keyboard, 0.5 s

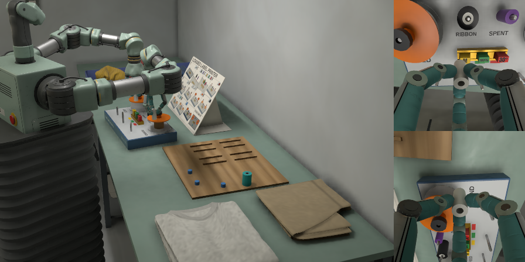R -181 698 1840, 1 100 -1, -99 1 14, 14, tips 0 -16 146, 15 8 146, -10 6 146. L -285 697 2073, 0 100 0, 80 0 -60, 14, tips 0 15 146, 10 -6 146, -15 -9 146. Base. Camera 866, 0 40 92, 100 0 0

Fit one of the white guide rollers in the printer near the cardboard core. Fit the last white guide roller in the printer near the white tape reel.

R> x14 middle 0 1 0 L> x14 B -7 0 9.6
